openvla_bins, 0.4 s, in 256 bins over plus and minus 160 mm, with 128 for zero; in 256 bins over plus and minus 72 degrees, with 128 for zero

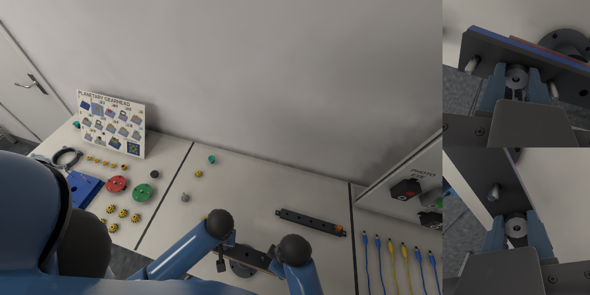R 185 393 676, 1 61 79, 58 -65 50, 27. L -4 345 714, -1 63 78, 99 12 -9, 27. Base. Camera 908, 0 -62 -78

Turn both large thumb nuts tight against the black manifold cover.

128 128 128 128 180 196 46 128 128 128 128 181 194 46 128 128 128
